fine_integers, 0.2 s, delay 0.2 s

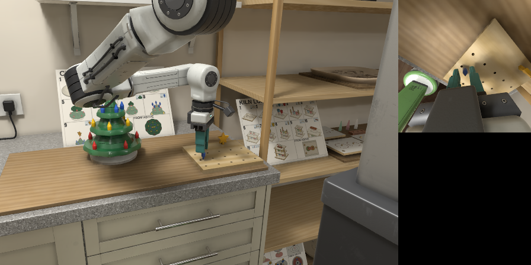R 628 -213 69, 0 0 -100, 66 -75 0, 25. Base. Camera -157 291 450, 80 -50 -34, -52 -85 2
62776,-21339,6871,-29394,-10986,30,2500,0,0,0

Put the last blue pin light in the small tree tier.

62750,-21319,5364,-29463,-11022,-34,2200,19,9,0
